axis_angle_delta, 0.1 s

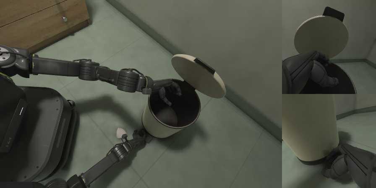R 619 45 42, 6 78 -62, 99 -14 -8, 30, tips 13 18 104, 17 61 105, 3 61 105, -10 60 102, -20 64 92. L 727 116 430, 66 -48 -57, -66 -73 -15, 44, tips 13 -10 105, 18 -66 106, 3 -67 106, -11 -66 102, -23 -63 92. Camera 558 -106 925, 7 42 -90, 100 2 8

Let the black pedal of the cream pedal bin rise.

right position: -0.3 0.1 -0.8; rotation: 0.39 0.86 0.32 0.9; gripper: 3.0; thumb: 0.0 0.0 0.0; index: 0.0 0.0 0.0; middle: 0.0 0.0 0.0; ring: -0.5 1.7 0.2; little: -0.7 0.6 0.0
left position: 0.1 0.0 -0.1; rotation: -0.16 0.97 0.19 0.1; gripper: 6.8; thumb: 0.0 1.3 0.0; index: 0.0 -1.4 0.0; middle: 0.0 -1.3 0.0; ring: 0.0 -1.4 0.0; little: 0.0 -1.6 -0.2
